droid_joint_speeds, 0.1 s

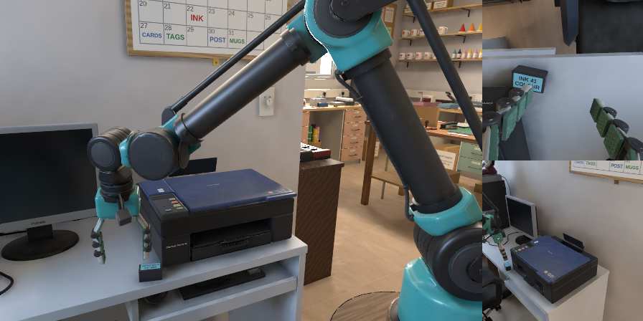R joints -48 32 128 -7 87 66, 674 432 69, 13 -4 -99, 30 95 0, 81. Camera -56 562 477, 83 -49 -26, -50 -86 2

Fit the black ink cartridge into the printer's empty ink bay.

[0.10, -0.21, 0.20, 0.01, -0.01, -0.10, 0.30]
